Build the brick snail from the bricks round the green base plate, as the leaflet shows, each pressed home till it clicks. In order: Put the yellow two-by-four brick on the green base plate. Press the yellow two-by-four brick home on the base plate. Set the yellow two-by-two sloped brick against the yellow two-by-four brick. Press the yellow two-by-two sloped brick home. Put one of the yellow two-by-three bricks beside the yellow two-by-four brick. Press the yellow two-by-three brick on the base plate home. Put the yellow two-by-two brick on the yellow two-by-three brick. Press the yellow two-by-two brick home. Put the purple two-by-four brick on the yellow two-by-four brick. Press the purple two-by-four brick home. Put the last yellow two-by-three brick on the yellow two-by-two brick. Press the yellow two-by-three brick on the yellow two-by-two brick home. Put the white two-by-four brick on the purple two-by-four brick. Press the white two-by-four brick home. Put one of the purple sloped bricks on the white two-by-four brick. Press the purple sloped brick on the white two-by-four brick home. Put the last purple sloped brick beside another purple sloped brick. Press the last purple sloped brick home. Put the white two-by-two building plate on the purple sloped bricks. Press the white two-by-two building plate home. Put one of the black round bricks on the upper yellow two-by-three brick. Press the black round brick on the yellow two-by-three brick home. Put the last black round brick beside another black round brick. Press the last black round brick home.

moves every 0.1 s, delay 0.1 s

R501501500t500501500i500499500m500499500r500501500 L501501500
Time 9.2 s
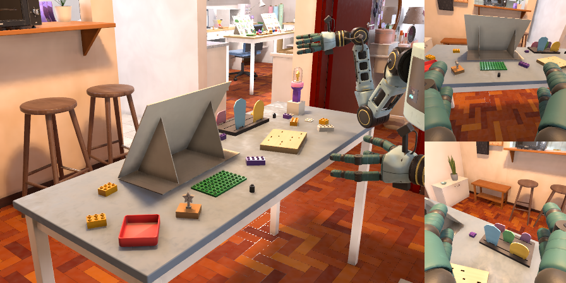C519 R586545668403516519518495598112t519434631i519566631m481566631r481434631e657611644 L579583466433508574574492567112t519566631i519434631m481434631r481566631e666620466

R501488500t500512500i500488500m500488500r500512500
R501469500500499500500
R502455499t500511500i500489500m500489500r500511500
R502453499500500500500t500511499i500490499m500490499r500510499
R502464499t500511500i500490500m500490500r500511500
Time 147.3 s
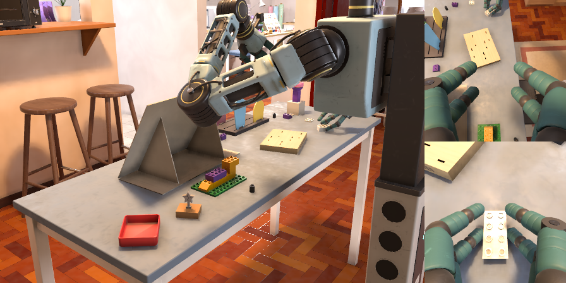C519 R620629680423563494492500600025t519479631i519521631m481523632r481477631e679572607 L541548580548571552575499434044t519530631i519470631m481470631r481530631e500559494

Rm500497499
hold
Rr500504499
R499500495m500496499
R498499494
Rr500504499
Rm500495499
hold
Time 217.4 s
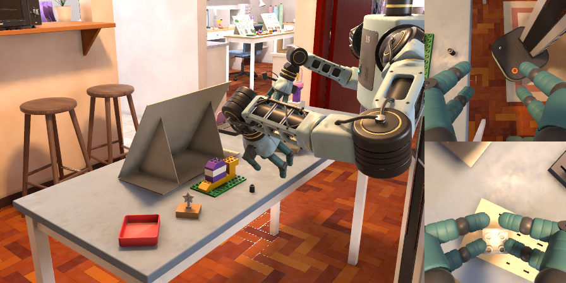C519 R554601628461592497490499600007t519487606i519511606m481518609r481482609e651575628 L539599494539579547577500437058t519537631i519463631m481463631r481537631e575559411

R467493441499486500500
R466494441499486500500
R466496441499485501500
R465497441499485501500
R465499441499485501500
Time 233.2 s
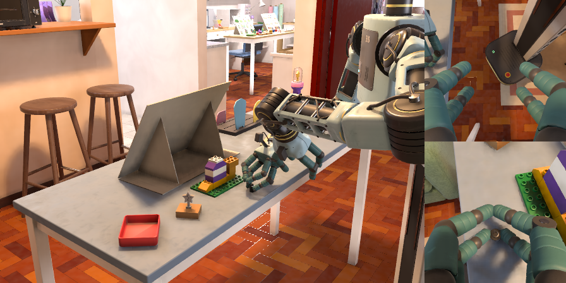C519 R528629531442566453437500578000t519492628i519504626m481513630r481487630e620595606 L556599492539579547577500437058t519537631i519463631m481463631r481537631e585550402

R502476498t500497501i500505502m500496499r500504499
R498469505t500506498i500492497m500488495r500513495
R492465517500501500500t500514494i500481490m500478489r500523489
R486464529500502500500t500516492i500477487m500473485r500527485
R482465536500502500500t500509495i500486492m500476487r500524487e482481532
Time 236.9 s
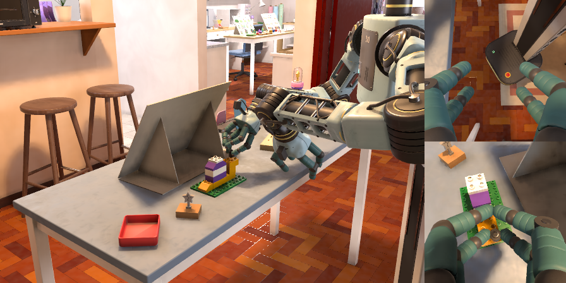C519 R514612560439566456442500581000t519489628i519506625m481513630r481486630e614585621 L556599492539579547577500437058t519537631i519463631m481463631r481537631e585550402

R502504498t500502499i500498499m500488495r500512495
Rt500516493i500479489m500474486r500526486
Rt500525486i500466477m500463474r500537474
Rt500519490i500473482m500464476r500535476
Rt500510495i500485491m500470482r500529482
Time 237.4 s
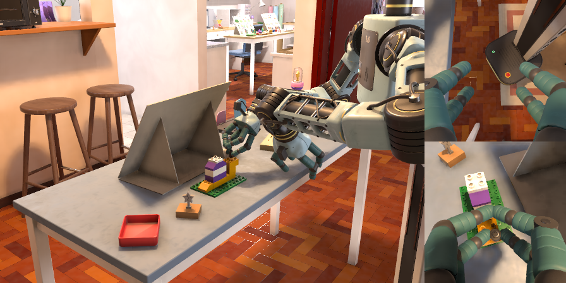C519 R514612560439566456442500581000t519493626i519503623m481513629r481488629e614586621 L556599492539579547577500437058t519537631i519463631m481463631r481537631e585550402

Rt500504498i500493497m500478489r500522489
Rt500498501i500502501m500487494r500513494
Rt500496502i500504502m500489496r500511496
R501502498t500492503i500510504m500496498r500504498
Rt500487504i500517506m500505501r500495501
Rt500487503i500518505m500508501r500492501
Ri500512503m500509501r500491501
Rt500497500m500506501r500494501
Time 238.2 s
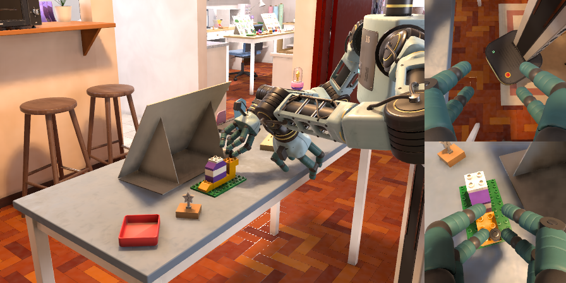C519 R514613560439566456442500581023t519479631i519518630m481517630r481483630e614586621 L556599492539579547577500437058t519537631i519463631m481463631r481537631e585550402

Rr500497501
Rt500501500i500500501m500501500
hold
Ri500499500
Rr500501500
Rt500501500i500499500
R502500498i500499500
R502490498
R502479498
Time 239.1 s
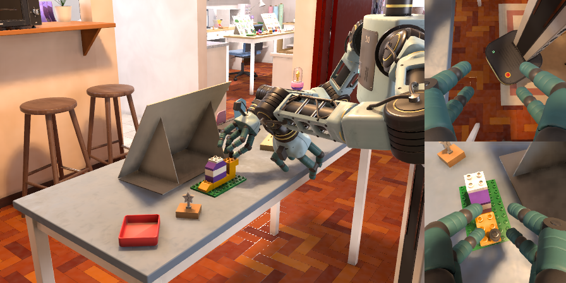C519 R514613560439566456442500581029t519477631i519522631m481522631r481478631e614586621 L556599492539579547577500437058t519537631i519463631m481463631r481537631e585550402

R500477501
R498483505
R496491510
R496498514
R497502511
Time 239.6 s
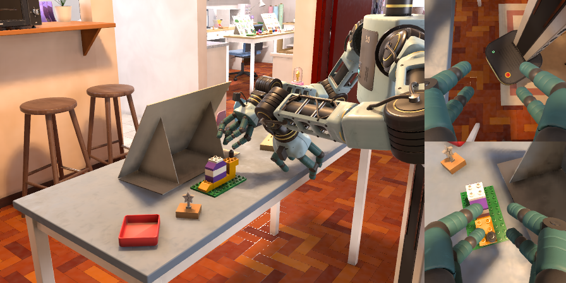C519 R513605562439566456441500581028t519478631i519522631m481522631r481478631e612584623 L556599492539579547577500437058t519537631i519463631m481463631r481537631e585550402

R499505505
R501510500
R502514498
R502512498
Re496496503
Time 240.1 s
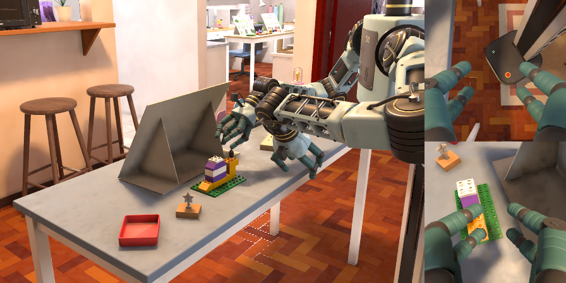C519 R512607565439566456441500581028t519478631i519522631m481522631r481478631e613583624 L556599492539579547577500437058t519537631i519463631m481463631r481537631e585550402

R501501498
R502495497r500499500
R506486492
R510478485501500500500
R511481485
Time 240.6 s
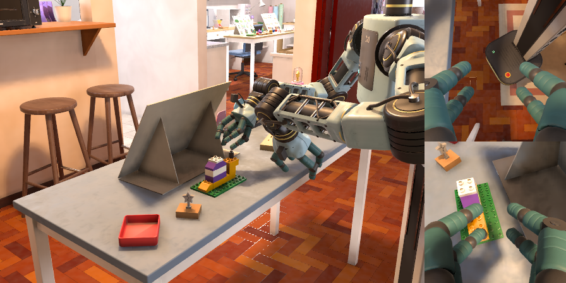C519 R512607564439566456442500581028t519478631i519522631m481522631r481478631e613583624 L556599492539579547577500437058t519537631i519463631m481463631r481537631e585550402

R507489489
hold
hold
hold
hold
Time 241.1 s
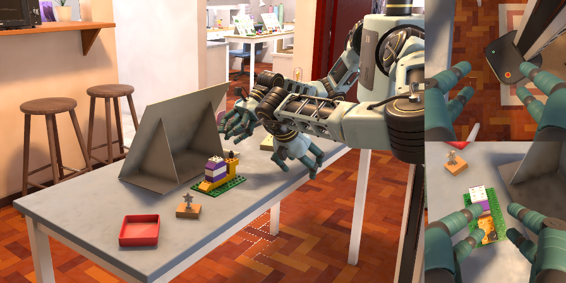C519 R514602561439566456442500581028t519478631i519522631m481522631r481478631e612583624 L556599492539579547577500437058t519537631i519463631m481463631r481537631e585550402

R502497498t500496500i500504500m500504500r500496500
R503493501500501500500
R508490519500504500500m500503500
R514489539501508501500
R519489554501511501500
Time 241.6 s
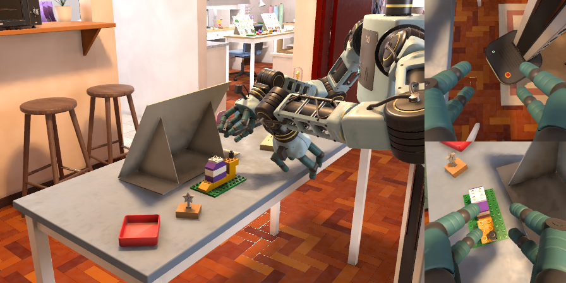C519 R515599563439566457443500582035t519474631i519525631m481526631r481475631e613582625 L556599492539579547577500437058t519537631i519463631m481463631r481537631e585550402

R522489560501512501500
R523491561501513500500
R523492561501513500500e539455531
R523492559502513500500e538453526
R523492557502512500500e537460517
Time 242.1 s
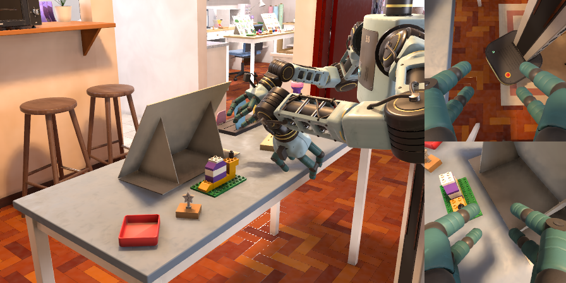C519 R523595588431566468458500591036t519474631i519526631m481526631r481474631e630569638 L556599492539579547577500437058t519537631i519463631m481463631r481537631e585550402

R523493556501512501500
R524494557501512501500
R526495560501513500500
R527495561501513500500
R527496562501514500500
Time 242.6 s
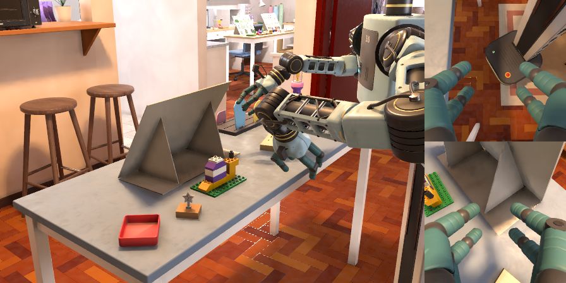C519 R531592614427565481474498596036t519474631i519526631m481526631r481474631e649561638 L556599492539579547577500437058t519537631i519463631m481463631r481537631e585549402

R528497562501514500500
R528499562501514500500e515502490
R529499561501513500500
R529500561501513500500
R529501561501514500500
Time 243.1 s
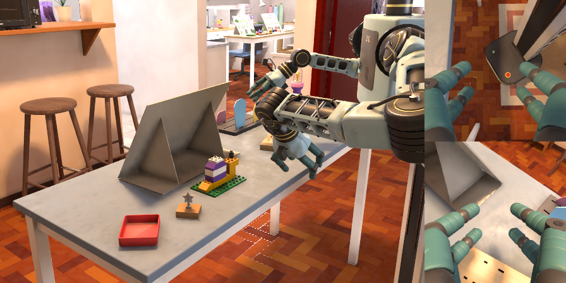C519 R542590640424565496492498600036t519474631i519526631m481526631r481474631e662564630 L556599492539579547577500437058t519537631i519463631m481463631r481537631e585550402

R529502561501514500500
R529503561501514500500e497499504
R530504561501514500500e494497507
R530505560500515500500e492497509
R530507560500515500500e489498511
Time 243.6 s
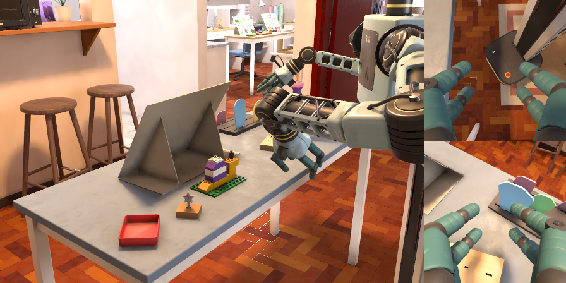C519 R553590667425565510511497599036t519474631i519526631m481526631r481474631e666566626 L556599492539579547577500437058t519537631i519463631m481463631r481537631e585550402

R529509560500515500500e486498513
R529511560501515500500e484498515
R528512559501516500500e481497517
R528515559500516500500e479496519
R527518558500517500500e475496521
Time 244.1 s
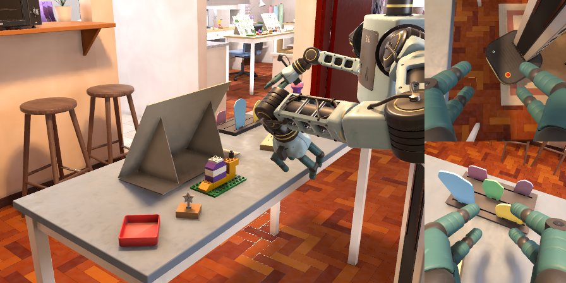C519 R564594693428565525531497595036t519474631i519526631m481526631r481474631e664566626 L556599492539579547577500437058t519537631i519463631m481463631r481537631e585550402

R525522557500518500500e472496523
R522526555500519500500e468496524
R517533552499520501500
R512538547499521501500
R504541537499520500500
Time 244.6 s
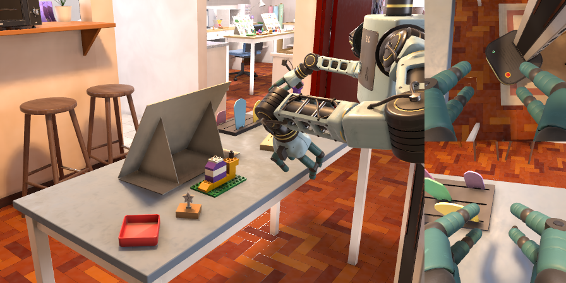C519 R573603719436565541553499585036t519474631i519526631m481526631r481474631e658565632 L556599492539579547577500437058t519537631i519463631m481463631r481537631e585550402

R498538526499517500500
R497526513499512500500
R499514503
hold
hold
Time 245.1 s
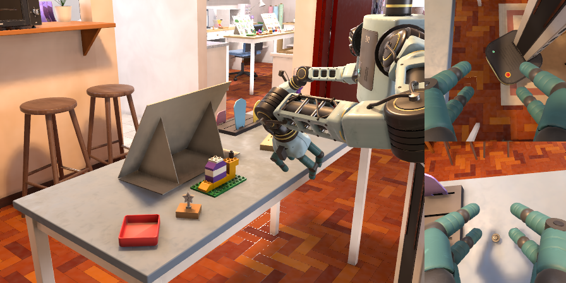C519 R572616732446566552570501572036t519474631i519526631m481526631r481474631e647566636 L556599492539579547577500437058t519537631i519463631m481463631r481537631e585549402

hold
hold
R501502494500500499500t500503499i500495499m500496499r500504499
R501505493t500512496i500481494m500482494r500519494
R501516493t500503499i500495499m500495499r500505499
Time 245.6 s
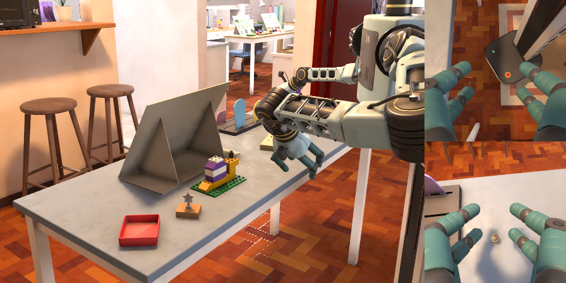C519 R573617732447566553570500571032t519475631i519524631m481524630r481476631e647566636 L556599492539579547577500437058t519537631i519463631m481463631r481537631e585550402

R502527493t500512497i500481493m500481494r500519494
R502530494t500496502i500505502m500505502r500495502
R502525494501500500500t500504500i500494499m500493499r500507499
R502515494t500494503i500511504m500510504r500489504
R503508493m500508503
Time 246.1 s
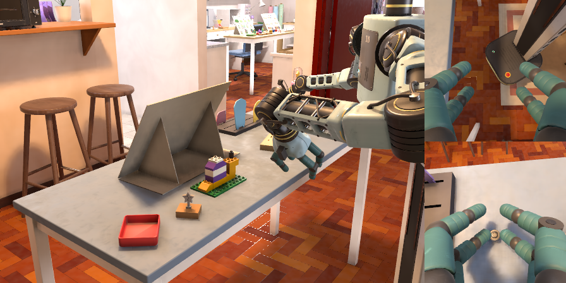C519 R572627732447566553570499571014t519483630i519512628m481513628r481487629e643569636 L556599492539579547577500437058t519537631i519463631m481463631r481537631e585550402

R503504493500501500500t500496501m500509502r500491502
Rm500504501r500496501
hold
hold
hold
hold
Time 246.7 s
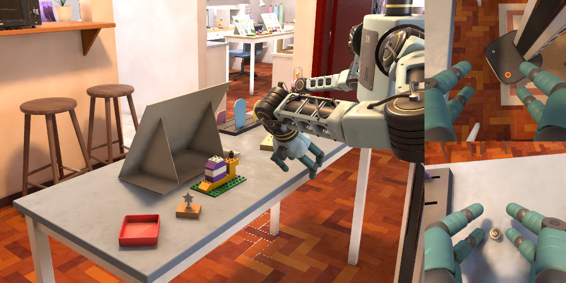C519 R573629732447566554571499571026t519478631i519521631m481522631r481478631e642570635 L556599492539579547577500437058t519537631i519463631m481463631r481537631e585550402

R502497494
R502496494
hold
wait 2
Rt500505500i500495500m500495500r500506500
hold
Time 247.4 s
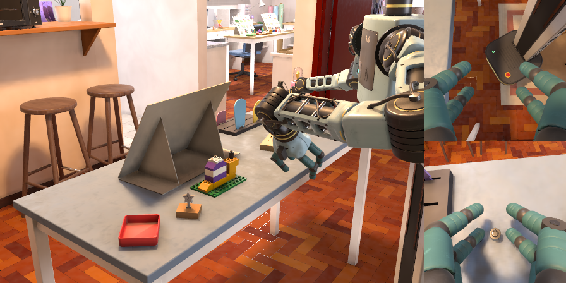C519 R573628732447566554571499571026t519478631i519521631m481522631r481478631e642570635 L556599492539579547577500437058t519537631i519463631m481463631r481537631e585550402

Ri500495500m500495500r500506500
Rt500501500i500499500m500499500r500502500
Rt500507498i500489496m500489496r500511496
Rt500503500i500498500m500497500r500502500
Rt500506498i500489496m500489496r500511496
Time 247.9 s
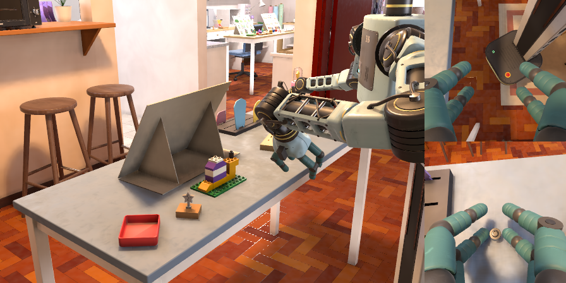C519 R573628732447566554571499571014t519484631i519515630m481516631r481485631e642570635 L556599492539579547577500437058t519537631i519463631m481463631r481537631e585550402

Rt500511495i500483492m500480491r500521490
Rt500498501i500503501m500500501r500500501
Rr500499501
Ri500509504m500500501r500498501
Rt500498501
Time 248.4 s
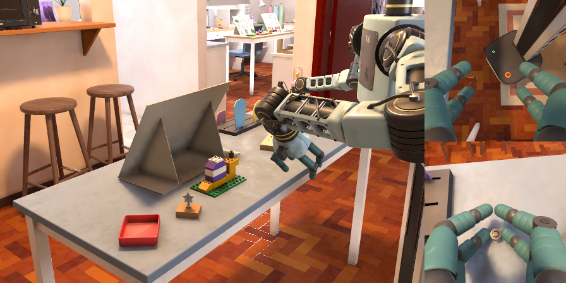C519 R573628732447566554571499571005t519488630i519509629m481515631r481486631e642570635 L556599492539579547577500437058t519537631i519463631m481463631r481537631e585550402

Ri500502501
Rm500498499r500501499
hold
R502495493
R502490493
R502482493
R502473494m500498500r500502500
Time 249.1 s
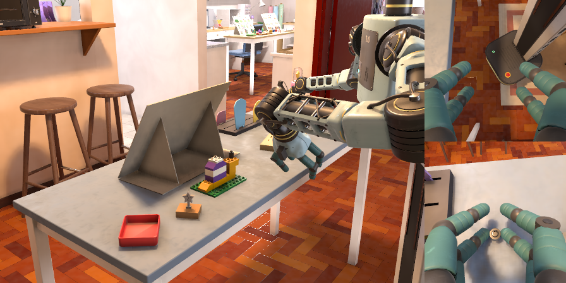C519 R573628732447566554571499571011t519486631i519514631m481515631r481485631e643569635 L556599492539579547577500437058t519537631i519463631m481463631r481537631e585550402

R508470487499501500500
R519470475497502500500e521488499
R522475460496502499500m500498499r500503499
R512481447496501499500
R496486439497500499500
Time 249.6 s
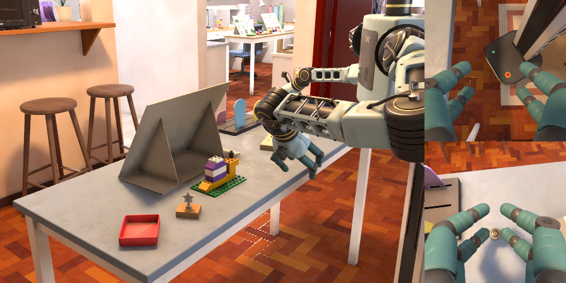C519 R577616727449567554572500569012t519486631i519514631m481514632r481485631e654566633 L556599492539579547577500436058t519537631i519463631m481463631r481537631e585549402

R483491435497498499500e508507490
R475494435498497500500e502508493
R472497435498496500500m500497499r500503499e497509495
R470498436e492511497
R470498436499496501500e489512498
